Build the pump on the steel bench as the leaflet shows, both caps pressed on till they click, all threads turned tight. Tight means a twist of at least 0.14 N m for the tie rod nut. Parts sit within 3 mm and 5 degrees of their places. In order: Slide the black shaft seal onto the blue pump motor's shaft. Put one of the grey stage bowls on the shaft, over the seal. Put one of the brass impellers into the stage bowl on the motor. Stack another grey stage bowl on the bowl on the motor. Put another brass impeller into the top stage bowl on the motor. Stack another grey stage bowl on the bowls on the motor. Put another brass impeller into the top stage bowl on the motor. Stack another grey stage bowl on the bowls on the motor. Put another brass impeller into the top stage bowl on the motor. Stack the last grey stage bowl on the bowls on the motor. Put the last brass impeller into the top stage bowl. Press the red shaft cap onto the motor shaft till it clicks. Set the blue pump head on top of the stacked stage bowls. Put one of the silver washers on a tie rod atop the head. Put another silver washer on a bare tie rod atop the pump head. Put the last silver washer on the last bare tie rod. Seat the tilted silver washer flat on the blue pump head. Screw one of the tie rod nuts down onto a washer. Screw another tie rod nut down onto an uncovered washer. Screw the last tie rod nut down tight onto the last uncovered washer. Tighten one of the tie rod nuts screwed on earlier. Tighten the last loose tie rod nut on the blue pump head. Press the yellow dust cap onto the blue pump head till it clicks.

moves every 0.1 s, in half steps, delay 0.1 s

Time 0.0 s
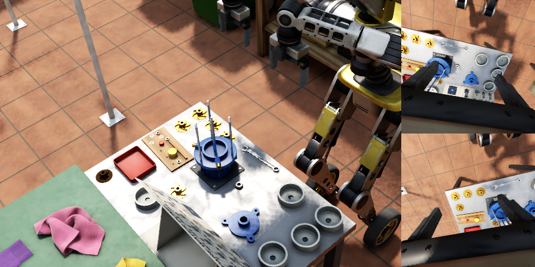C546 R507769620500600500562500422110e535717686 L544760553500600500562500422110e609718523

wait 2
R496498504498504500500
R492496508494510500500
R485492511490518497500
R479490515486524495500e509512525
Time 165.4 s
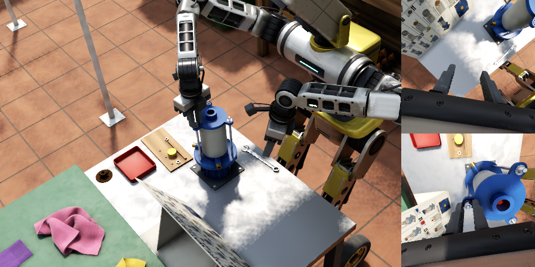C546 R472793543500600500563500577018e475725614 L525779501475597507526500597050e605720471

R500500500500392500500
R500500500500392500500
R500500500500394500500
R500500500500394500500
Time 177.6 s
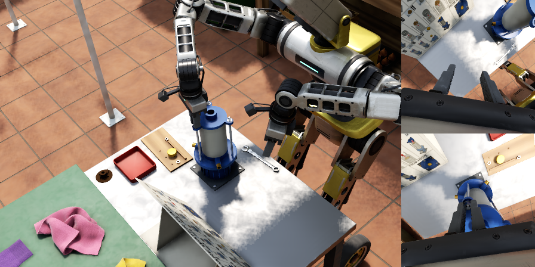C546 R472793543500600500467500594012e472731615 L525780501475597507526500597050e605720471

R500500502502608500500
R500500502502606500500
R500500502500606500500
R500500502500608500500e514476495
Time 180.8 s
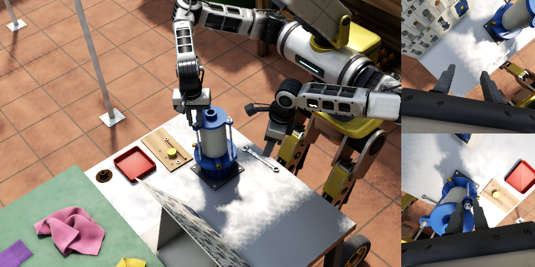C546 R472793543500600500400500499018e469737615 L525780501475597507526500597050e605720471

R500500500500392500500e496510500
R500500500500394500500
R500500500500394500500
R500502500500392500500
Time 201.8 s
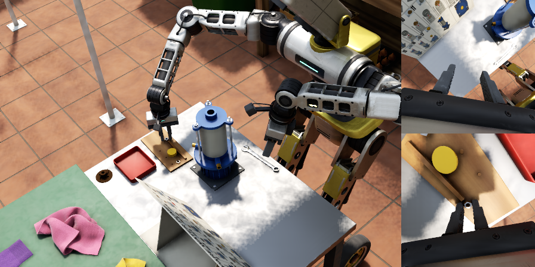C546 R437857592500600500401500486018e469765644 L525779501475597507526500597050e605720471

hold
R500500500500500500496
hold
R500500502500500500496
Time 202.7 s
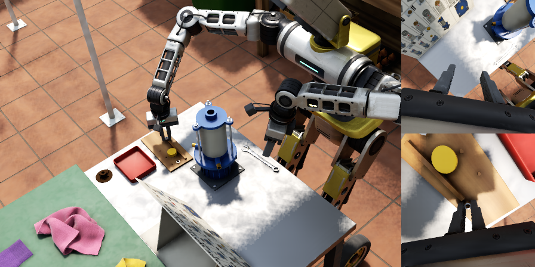C546 R437857592500600500401500487012e469764644 L525779501475597507526500597050e605720471

R502414496500484500500e511464525
R504398496500466500500
R504394494500448500500
R507392490500434500500
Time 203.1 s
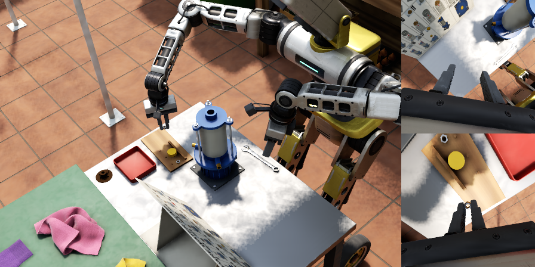C546 R437839591499600500404499473012e471758649 L525780501475597507526500597050e605720471

R509392488502426498500
R513394485502424498500
R519396479500422500500e502466494
R530402472500420500500
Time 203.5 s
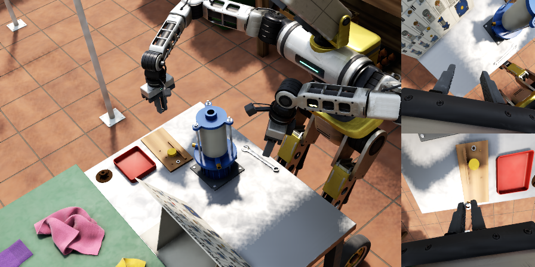C546 R439816589500600500430500428012e473752652 L525779501475597507526500597050e605720471

R538408464502418500500
R549416457502420500500
R557422451500420500500
R563432446500422500500e496464464
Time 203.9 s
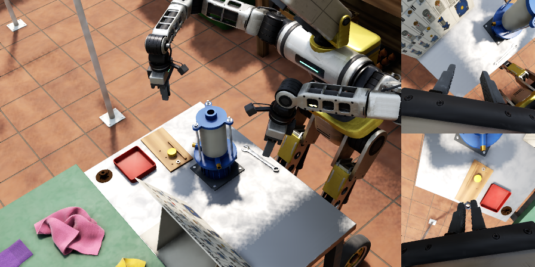C546 R448795581499600500484500401012e473745648 L525779501475597507526500597050e605720471

R568440442500422498500e495464456
R574450440500422498500e495466452
R580462443500420500500e497470450
R584476443500420500500e497476446
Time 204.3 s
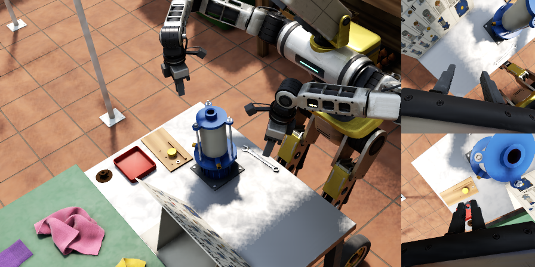C546 R462782569500600500542500409012e472738639 L525779501475597507526500597050e605720471

R588488443500420498500e495482442
R589504443500420498500e496486438
R591514447500424500500
R583520453500432500500
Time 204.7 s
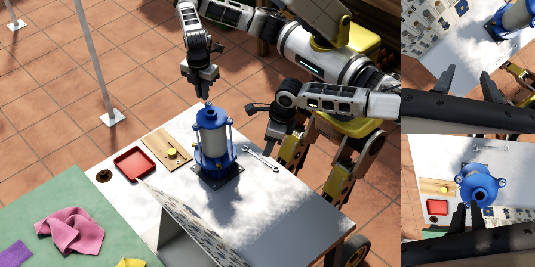C546 R481779556500600500587500450012e471733627 L525779501475597507526500597050e605720471

R570520460500442498500
R550516471498458498500
R531510482498474500500
R514504493500488500500
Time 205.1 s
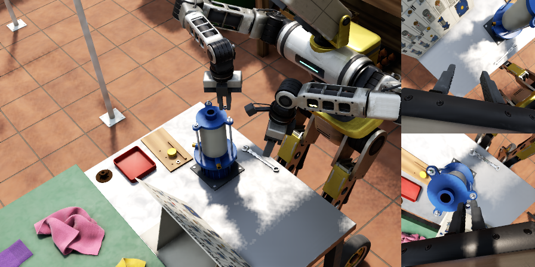C546 R496782548500600501599500489012e471733614 L525780501475597507526500597050e605720471

R504502498
R500500500
hold
R500502500
R500512500e500500504
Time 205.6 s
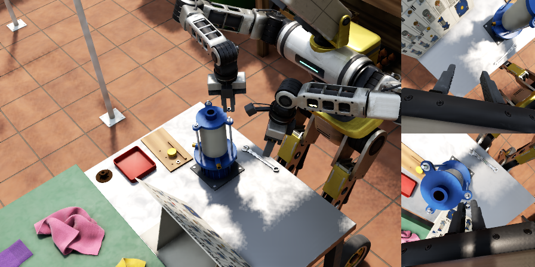C546 R499783546500600500600500497012e471733613 L525779501475597507526500597050e605720471

R498526502e498504504
R498532502
R498532502
R500526502
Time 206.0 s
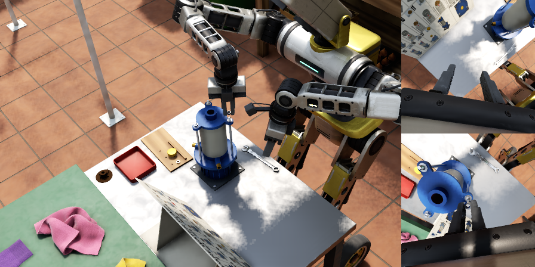C546 R498788547500600500600500497012e470735613 L525779501475597507526500597050e605720471

R500518500
R500514500
R500514500
hold
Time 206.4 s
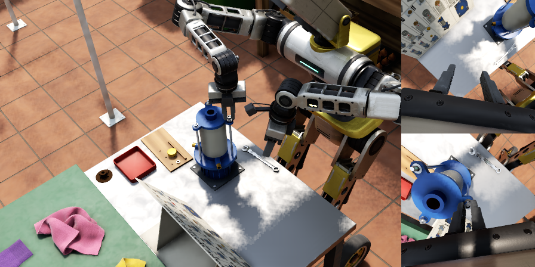C546 R498793547500600500600500497012e470737613 L525779501475597507526500597050e605720471

hold
hold
R500506500500544500500
R500506500500588500500e506484502
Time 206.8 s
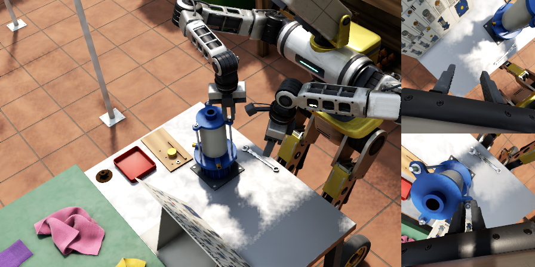C546 R498793547500600500600500493012e470737613 L525779501475597507526500597050e605720471

R500506500500604500500
R500506500500606500500
R500506500500606498500e508482502
R502506500500606500500
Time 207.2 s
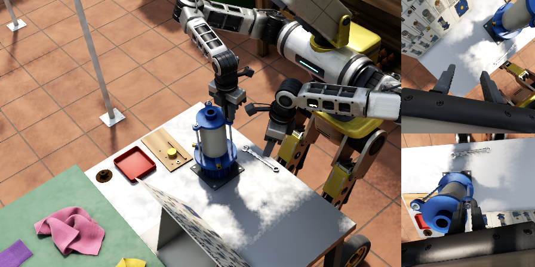C546 R498793547500600500567500426012e471734613 L525779501475597507526500597050e605720471

R502506500500606500500
R502506498500606500500e508480500
R502506498500608500500
R502506498498608500500e512478501
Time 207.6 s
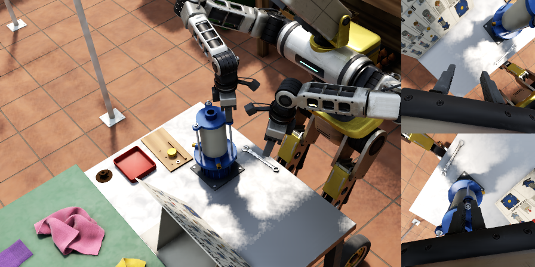C546 R498793547499600500494500400012e473729614 L525779501475597507526500597050e605720471

R502506498498606498500
R502506498498606500500e514476499
R502506496500606500500
R500506496500606500500e516474497
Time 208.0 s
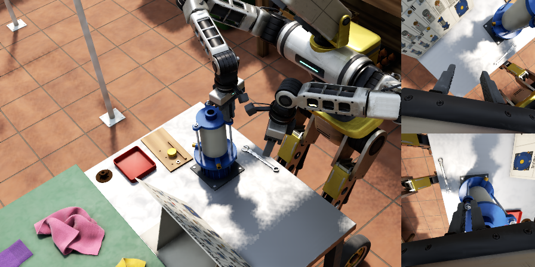C546 R498793547499600500425500434012e476724614 L525779501475597507526500597050e605720471

R500506496498608500500
R500506496498608500500
R500506496498606500500e520472495
R500506496500606500500
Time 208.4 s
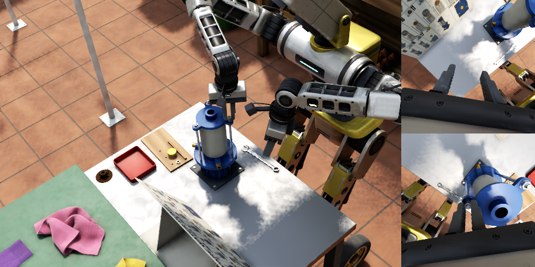C546 R498793547500600500400500508012e479719614 L525779501475597507526500597050e605720471

R500506496500606500500
R498506496498606500500e528468494
R498506496498606500500
R498506496500608500500e514486493
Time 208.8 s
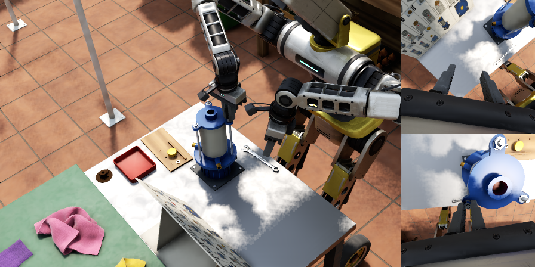C546 R498793547500600500435500576012e484712613 L525779501475597507526500597050e605720471

R498506498500608500500e502498496
R498506498500606500500e500500498
R498506498500606502500e500500496
R498506498500608502500e500502496
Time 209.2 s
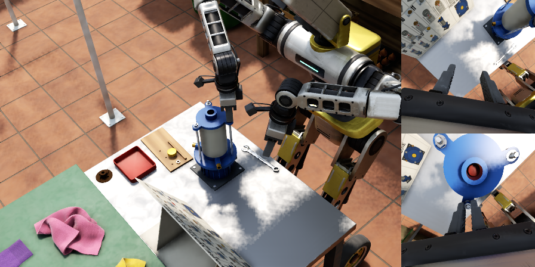C546 R499793547500600500509500600012e486710612 L525779501475597507526500597050e605720471

R498506498500608500500
R498506498500600500500e516486493
R498506500500562500500
R498506500500522500500
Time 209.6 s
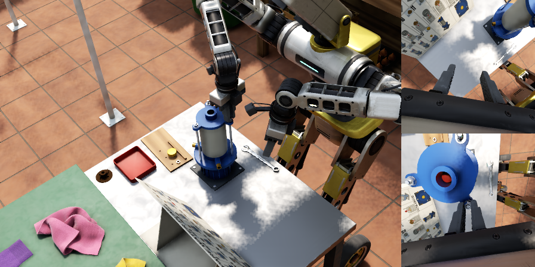C546 R498793547500600500573500568012e488708612 L525779501475597507526500597050e605720471

R498506500500504500500
hold
R498506500500500500510
R498506500500500500506
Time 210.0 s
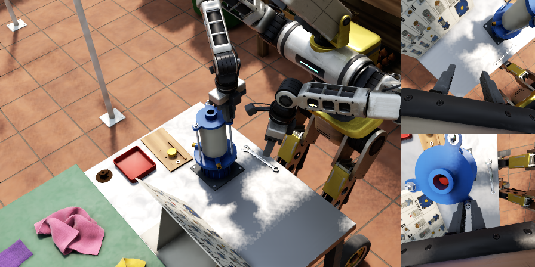C546 R498793547500600500576500565015e489708612 L525779501475597507526500597050e605720471

hold
R500496500
R500494500500494500500
R500496500500456500500
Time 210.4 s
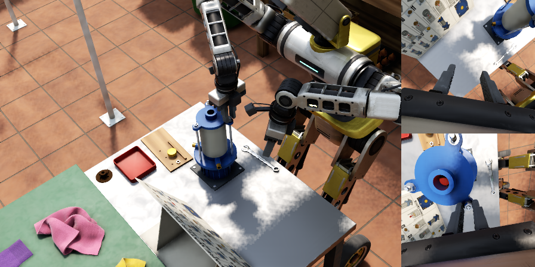C546 R498794547500600500576500565018e489708611 L525779501475597507526500597050e605720471

R500498500500414500500
R500500500500396500500
R500500500500394500500
R500500500500394500500e478526503
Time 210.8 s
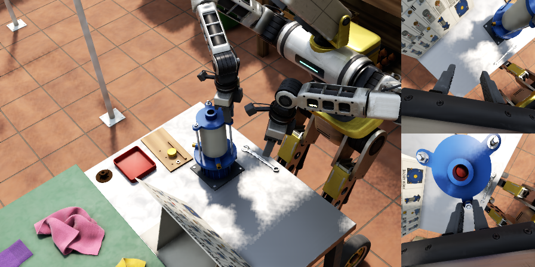C546 R498793547500600500523500597018e484712613 L525779501475597507526500597050e605720471

R500500500500394500500
R500500500500394500500
R500502500500392500500
R500502500500392500500
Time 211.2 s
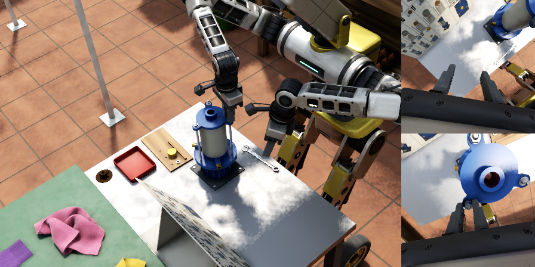C546 R498793547500600500446500584018e479719614 L525779501475597507526500597050e605720471

R500500500500394500500e486522499
R500500500500394500500
R500500500500392500500
R500500500500392500500
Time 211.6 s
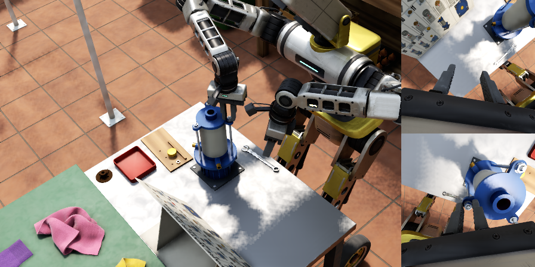C546 R498793547500600500402500520018e475724614 L525779501475597507526500597050e605720471

R500500500500394500500e490520499
R500500500500394500500
R500500500500394500500
R500500500500392500500e492520498
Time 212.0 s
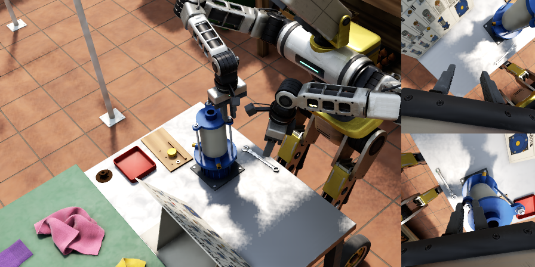C546 R498793547500600500418500443018e473730614 L525779501475597507526500597050e605720471

R500502500500392500500
R502502500500394500500
R500500500500394500500e492518498
R500500500500392500500
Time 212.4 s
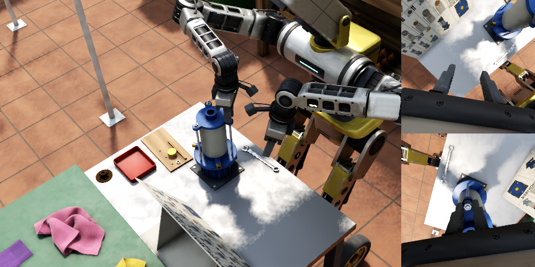C546 R498793547500600500484500401018e470735613 L525779501475597507526500597050e605720471

R500500500500392500500
R500500500500394500500e496514498
R500500500500394500500
R500500500500392500500
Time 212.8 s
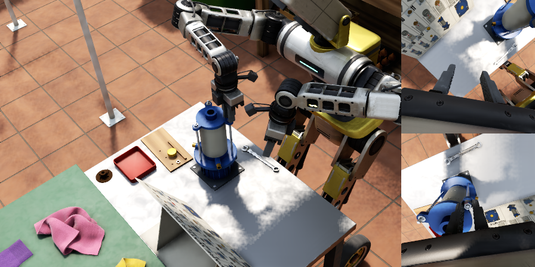C546 R498793547500600500552500415018e469738613 L525780501475597507526500597050e605720471

R500500500500400500500
R500500500500438500500e498506498
R500500500
hold
